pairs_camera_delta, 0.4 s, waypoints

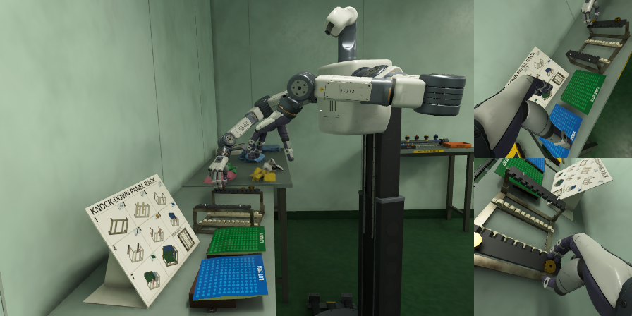R -71 129 1612, 6 98 17, -43 18 -89, 34, tips 15 22 124, 24 71 125, 7 71 125, -10 40 66, -21 39 60. L 104 -6 1007, 4 99 17, 81 6 -58, 96, tips 15 12 123, 21 -106 124, 4 -106 125, -13 -107 122, -28 -104 102. Base. Camera 1336, -5 -99 -16

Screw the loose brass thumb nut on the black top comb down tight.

R: position x=+1 y=+0 z=-1 rotation rx=-2.5 ry=-43.4 rz=-7.2 grip=+1 thumb thumb_x=+0 thumb_y=+0 thumb_z=+0 index index_x=+0 index_y=+0 index_z=+0 ring ring_x=+0 ring_y=+0 ring_z=+1 little little_x=+0 little_y=+0 little_z=+0 | L: position x=+0 y=+0 z=+0 | base forward=+0 left=+0 turn_left=+0.0
